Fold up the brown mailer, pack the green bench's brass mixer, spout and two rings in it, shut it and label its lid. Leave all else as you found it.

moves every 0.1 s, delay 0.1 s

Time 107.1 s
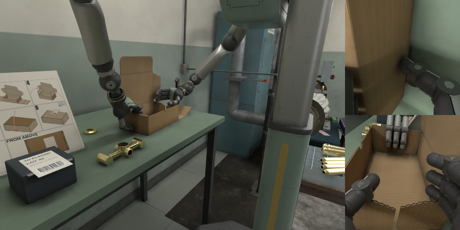C516 R490562523446514417417478551057t500462645i523537646m500537647r477537647e580486564 L458579466523588541456547423010t500503642i523476646m500476646r477476646e450463384

Lt500495499
L500516500m500505500
hold
Lr500506499
Rt500498500 Li500506499m500505499
L500517500
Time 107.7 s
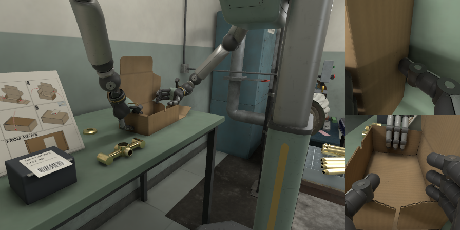C516 R490562523446514417417478551057t500462645i523537646m500537647r477537647e580487564 L458579466523588541456547424010t500503641i523475646m500475646r477475646e449463384

L500519500
hold
hold
L500520500
Rr500494499 L500521500
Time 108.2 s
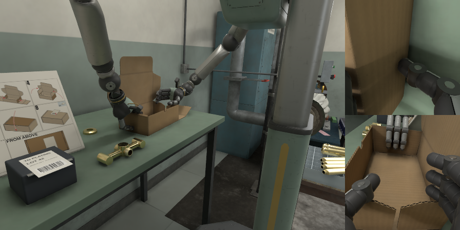C516 R490562523446514417417478551057t500462645i523537646m500537647r477538647e580487564 L458579466523588542456547424011t500503641i523474646m500474646r477475646e450463384

Rt500497499 L500521500
hold
hold
Rt500496500
hold
